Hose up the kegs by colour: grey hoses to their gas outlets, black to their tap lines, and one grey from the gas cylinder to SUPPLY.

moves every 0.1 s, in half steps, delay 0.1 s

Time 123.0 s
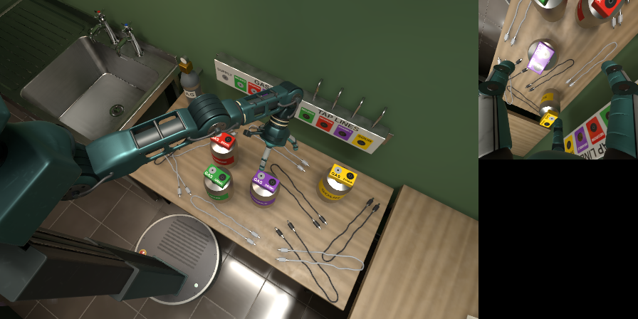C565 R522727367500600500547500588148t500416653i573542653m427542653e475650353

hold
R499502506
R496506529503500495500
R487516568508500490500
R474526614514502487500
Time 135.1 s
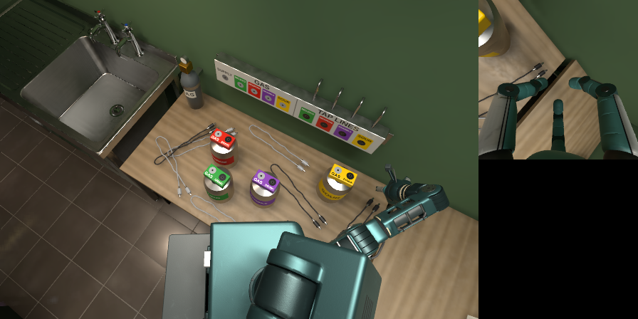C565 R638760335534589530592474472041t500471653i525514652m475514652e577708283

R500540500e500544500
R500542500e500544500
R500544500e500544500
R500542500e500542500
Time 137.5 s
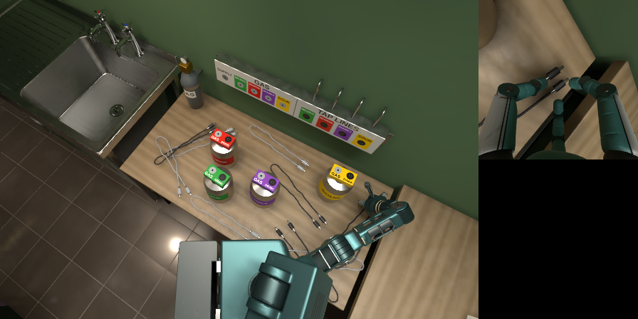C565 R638804335534589531592474472041t500471653i525514652m475514652e577756283

R493508493499502506500
R487512486498504511500
R487510484498504511500
R492506489499502506500
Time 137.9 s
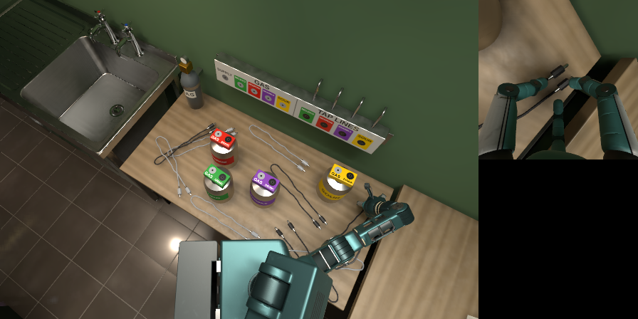C565 R636806333530591529593479470041t500471653i525514652m475514652e577756282

hold
hold
hold
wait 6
R499510515
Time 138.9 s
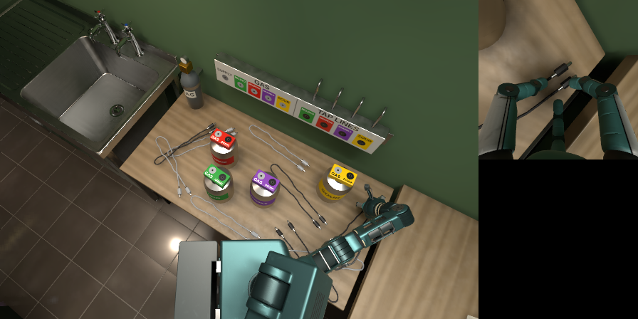C565 R636807333529591529593480470041t500471653i525514652m475514652e577756281

R500520531
R500524539500498500500
R501522535
R500526520
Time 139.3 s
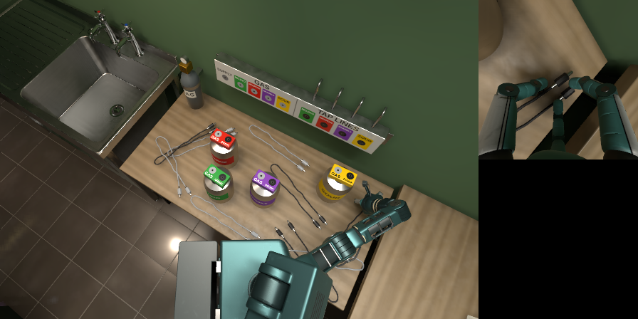C565 R636811339529591529594480471041t500471653i525514652m475514652e578753285

R501528506
R500526500
R502518498
R507510493
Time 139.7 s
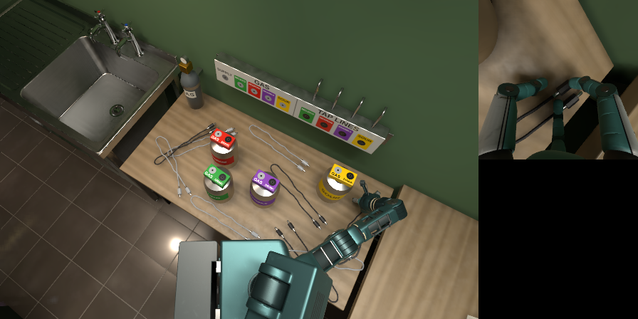C565 R636816340529591529594480471041t500471653i525514652m475514652e579751286

R513502485
R516502480
R517498482t500499500
R510484490
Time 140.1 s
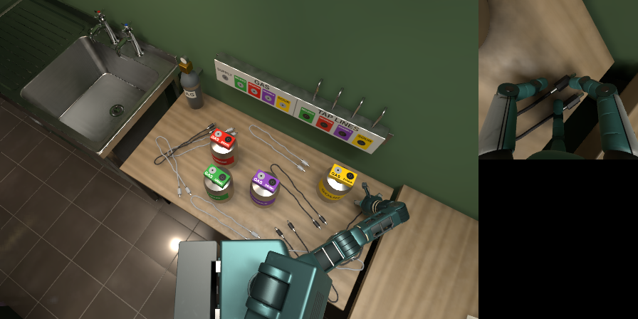C565 R639816337529591529594480471041t500471652i525514652m475514652e580750285

R502470498t500503500i498499500m502499500
R493464497t500505500i496498500m504498500
R487468495t500505500
R486470493t500505500i496498500m504498500
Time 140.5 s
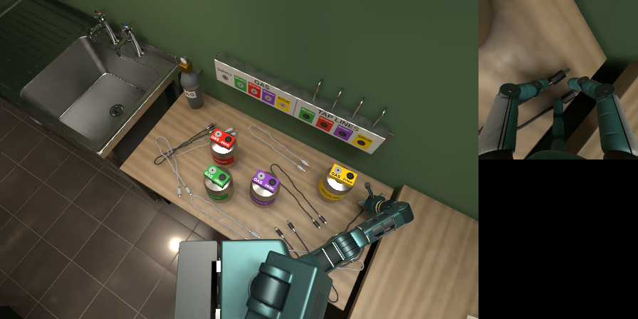C565 R638810336529591529593480471034t500475652i522513652m478513652e579752284

R488476492t500501500i499499500m501499500
R493484495t500511495i485492493m515492493
Rt500501500i498499500m502499500
Rt500508497i490494496m510494496
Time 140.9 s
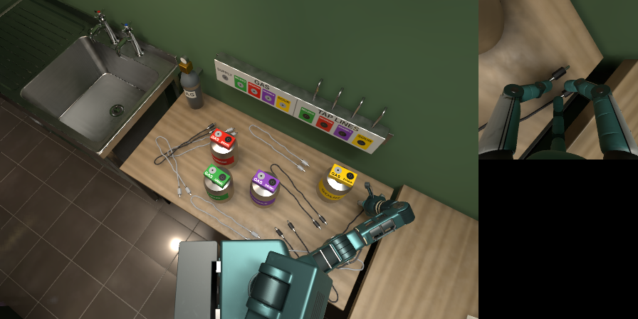C565 R637806335529591529593480471017t500482650i514508649m486508649e578754283

Rt500517492i481489488m519489488
Rt500496502i504503503m496503503
hold
Rt500489505
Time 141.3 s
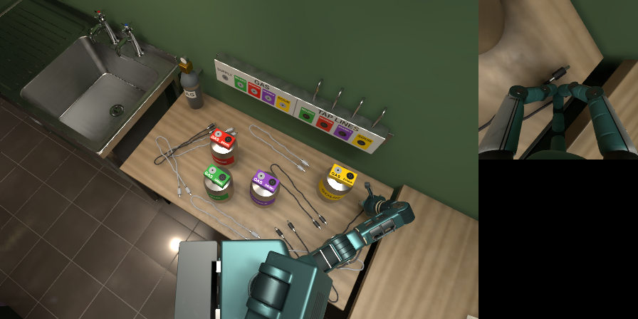C565 R637806335529591529593480471009t500486650i510506649m490506649e578754283

hold
R500502502i502501500m498501500
R504512509
R506524517
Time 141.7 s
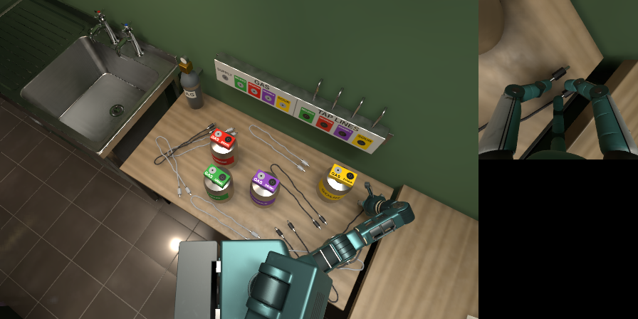C565 R637807335529591529593480471025t500479653i518510653m482510653e578754283

R506530521
R506528519
R504528511
R503528504
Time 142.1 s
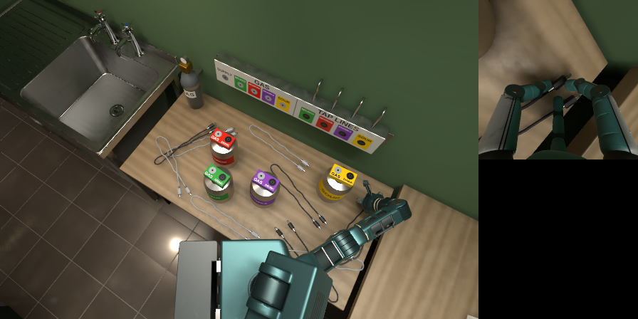C565 R638813339529591529594480471026t500479653i518511652m482511652e580751286

R502528500
R502524500
R502520500
R503520504
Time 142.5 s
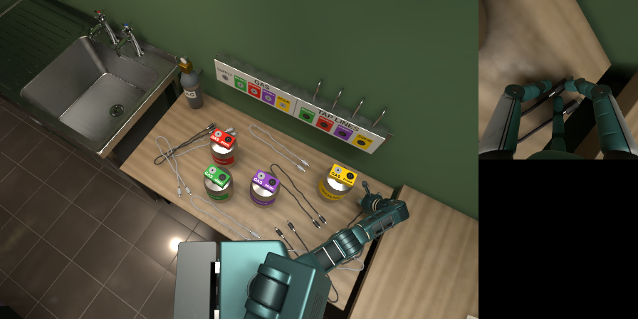C565 R639816340530591530593479471026t500479653i518510651m482511652e581748287

R506518507i500500502
R504514507
R503510504
R498510500502502498500t500502500i500500501m502499500
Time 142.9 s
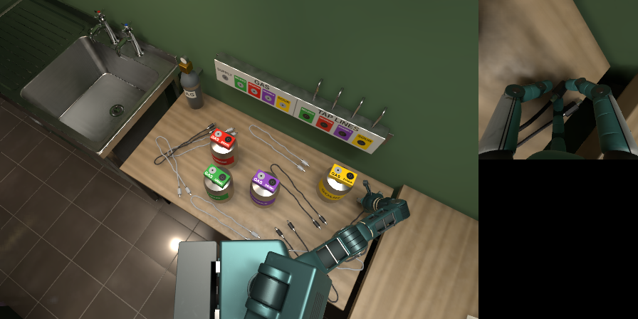C565 R640817341530591530593479471026t500480652i519511652m482511652e584743288

R498512498507502493500t500504500i501500500m504498500
R498512498512500487500
R500510498519500482500t500503501m501499501
R498510498522500477500t500499500i497498499m501499499
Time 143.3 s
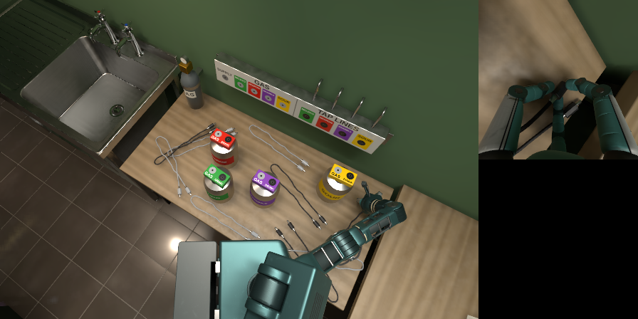C565 R640817341536586535592475469021t500484652i520512653m485509652e580751286

R497512496524500477500t500503498i491495496m507496497
R497510496522500477500t500507496i486492494m512493494
R497508496513500485500t500508496i487493494m513493493
Ri491495496
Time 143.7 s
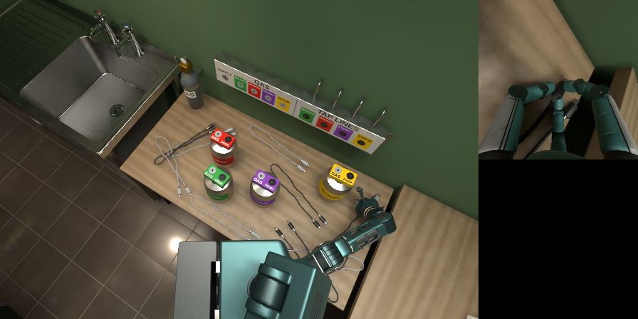C565 R640817341548573548587466464016t500485651i516509651m486508651e570764278

R500506500
Rt500507497
Rt500510495i488493494m515491491
R500500500t500520489i477487485m526484481
R500492500t500526483i469482476m533480472
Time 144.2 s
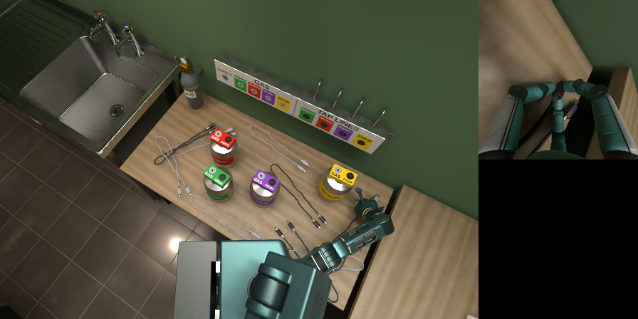C565 R640817341549572549587465464015t500486650i515509651m486508651e568766277

R500482500t500524485i472484479m531481475
R500474498t500518490i480488487m524485483
R500470498m524485483
R500472500m524484482
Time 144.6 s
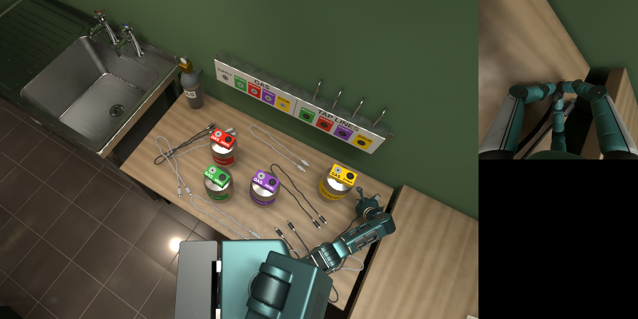C565 R640814341549572549587465464013t500486650i514508650m487508651e568766277

R500482500m524484482
Rm524484482
Rm524484482
R502498500502500500500m524484482
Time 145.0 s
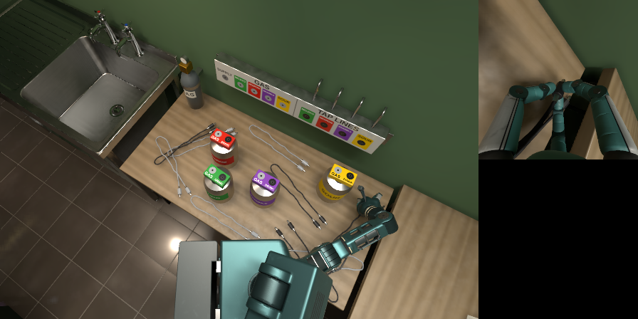C565 R640810341549572549587465464013t500486650i514508650m487508651e568766277

Rm524484482
R500500500m524483482
R500498498m524483482
R496480491508496500500m523483482
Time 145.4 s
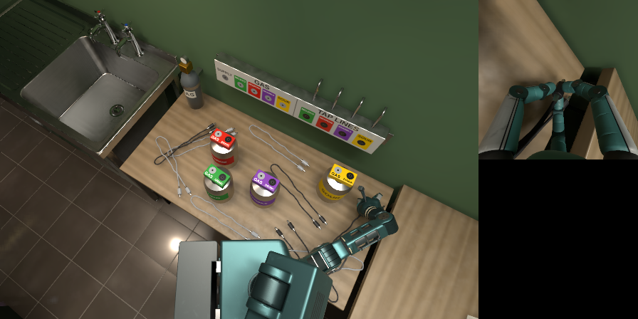C565 R640810341549572549587465464013t500486650i514508650m487508651e568766277

R494456479516492499500t499518490m523483482
R485430468525486491500t499518490i481489488m523483482
R477410460527482482500t499520488i479488486m525482480
R469396457525482472500t499522487i476486483m528480477
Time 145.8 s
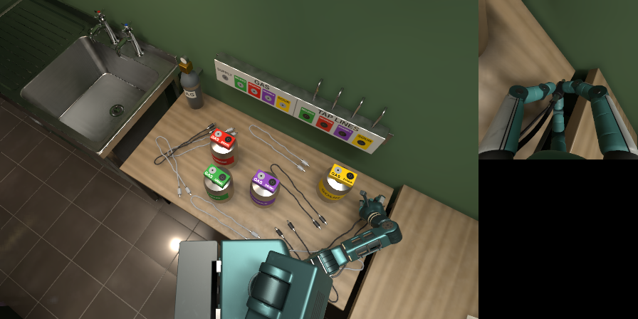C565 R638800337548563561588466466013t500486650i514508650m487508651e566769272

R465388458524484467500t499525484i472484479m531478473
R461388459523484463500t499526483i471483478m532477471
R459388459523484463500t499526483m532477471
R459388459521486465500t499526483m532477471
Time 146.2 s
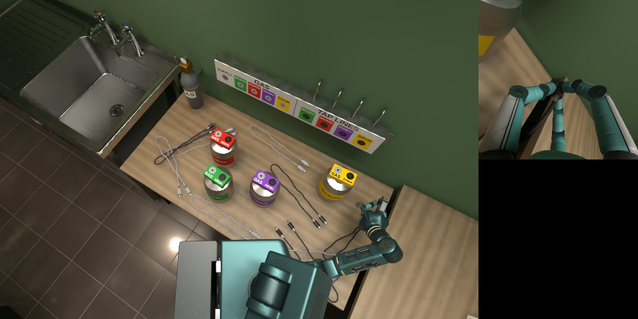C565 R631776328552539576582452469013t500487650i514508650m487508651e559775264

R459388459521486465500t499526483m532477471
R459388461521486465500t499526482m532477470
R459388461521486463500t499526482i472484478m532477470
R459388461521488461500t499526483i472484479m532477471
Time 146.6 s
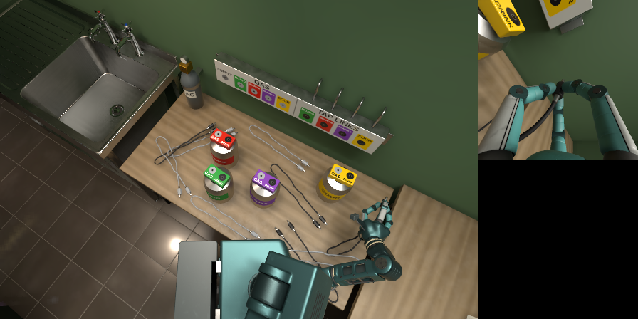C565 R621749319551511586569435468013t500487650i514508650m487508651e557777258

R457390462519488461500t499526483m532477470
R457390462517488462500t499526483m532477470
R457388460514488460500t499526483m532477470
R457388460514488460500t499526483m532477470
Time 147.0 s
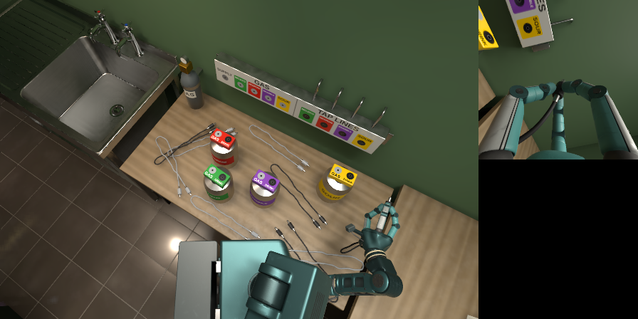C565 R613729312544490589555424465013t500487650i514508650m487508651e559776254

R455388460512488461500t499526483m532476470
R455390462510488461500t499526483m532476470
R455390460510488461500t499526483i473484480m532476470
R455390460510488461500t499526483m532476470
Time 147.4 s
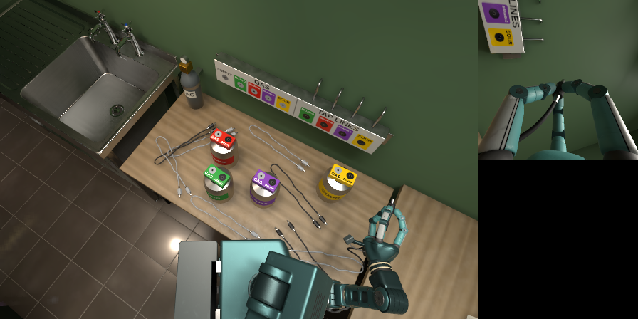C565 R604705304532473591535414462013t500487650i514508650m487508651e568770248

R457390460508490462500t499526482m532476469
R458396464507492464500t499526482m532476469
R461404467507492466500t499526482m532476469
R468426474507494474500t499526482m532476469
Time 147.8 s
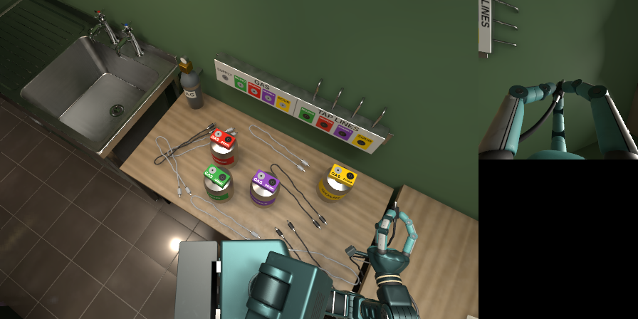C565 R594683296517461591514410459013t500487650i514508650m487507650e581757238

R480448482505496483500t499526482m532476469
R490474492502498491500t499526482i473485481m532476469
Rt499526482m532476469
R500500500t499526482m532476469
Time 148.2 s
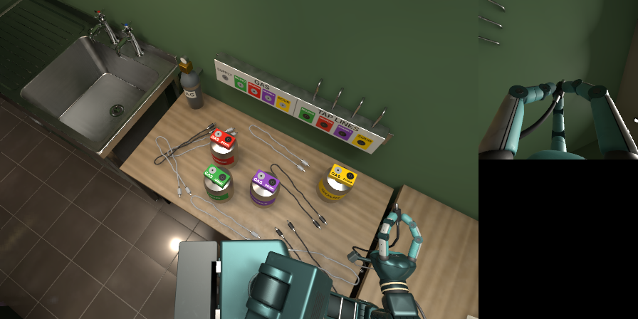C565 R590674292510458590506410457013t500487650i514508650m487507650e587748232

R500500500t499526482m532476469
Rt499527482i474485481m532475469
Rt499527482m532475468
Rt499527482m532475469
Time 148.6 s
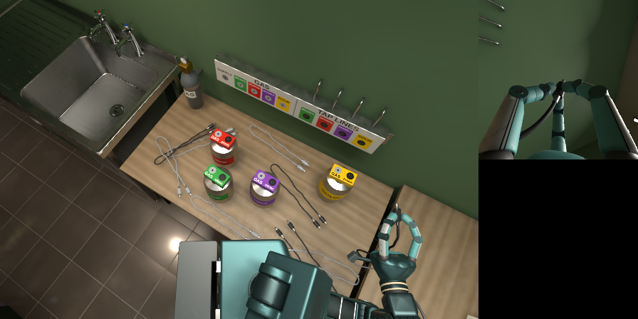C565 R590674292510457590506410457013t500487650i514508650m487507650e587749232

Rt498526482i474485482m532475469
Rt498526482m532475469
Rt498527482m532475468
Rt498527482m532475468
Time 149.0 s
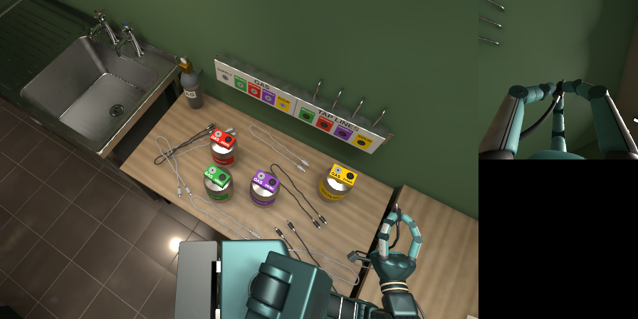C565 R590674292510457590506410457013t500487650i514508650m487507650e587749232

Rt498527482i474486482m532475468
Rt498526482m532475469
Rt498526482m532475469
Rt498527482m532475469
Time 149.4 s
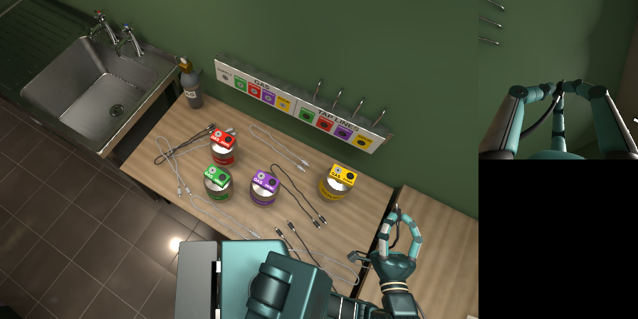C565 R590674292510457590506410457013t500487650i514508650m487507650e587749232

Rt498527481m532475468
Rt498527482i475486483m532475469
Rt498526482m532475469
Rt498527482i475486483m532475468
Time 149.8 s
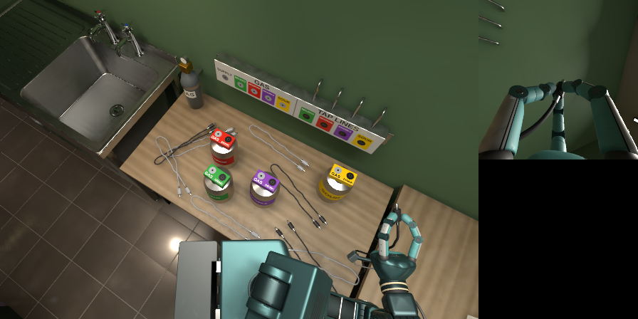C565 R590674292510457590506410457013t500487650i514508650m487507650e587749232

Rt498527481i475486483m532475468
Rt498527482m532475468
Rt498526482m532475468
Rt498526482i476486484m532474469
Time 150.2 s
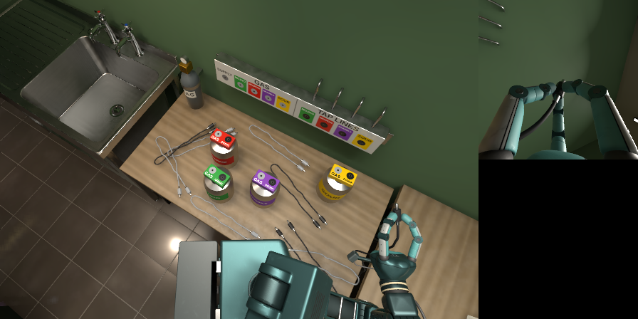C565 R590674292510457590506410457013t500487650i514508650m487507650e587749232

Rt498527482m531474469
Rt498527481m532474468
Rt498527482m532474468
R498490519502492502500t498527482m531474469
R494476542503482504500t498527482i476487484m531474469
R491460573504472507500t498527482m532474468
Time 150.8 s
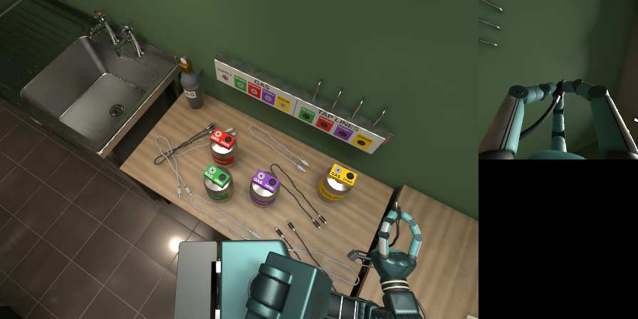C565 R590673294507456590508411456013t500487650i514508650m487507650e587748234

R490446598504464511500t498527482m532474468
R486440609505458515500t498527481m531474468
R483440608503460516500t498527482m531474469
R485452587502468512500t498527482i477487485m531474469
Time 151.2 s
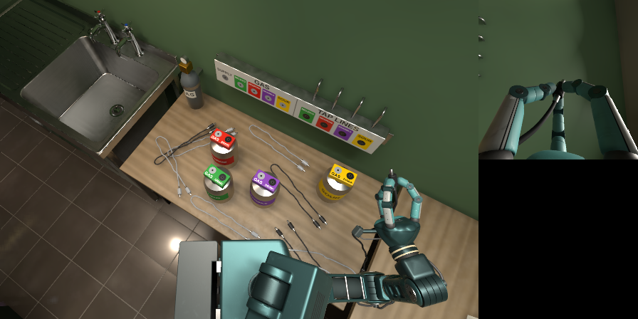C565 R587662314487454588527413458013t500487650i514508650m487507650e595740253

R488464562502478510500t498527482m531474468
R495480534501488506500t498527482m531474468
Rt498527481i477487485m531474468
Rt498527482i477487485m531474469
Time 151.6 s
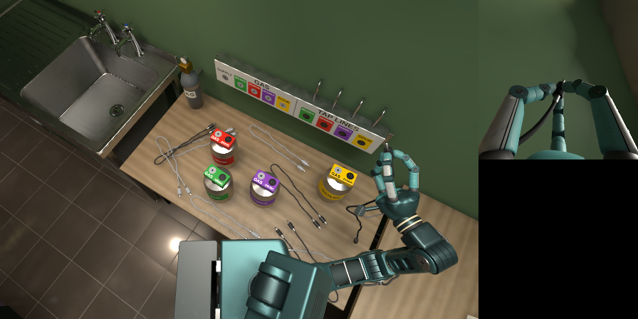C565 R584655326478452585538416462013t500487650i514508650m487507650e596734268

Rt498527482i477487485m531474469
Rt498527482m531474469
Rt498527481i477487485m531474468
Rt498527481i477488485m531474468
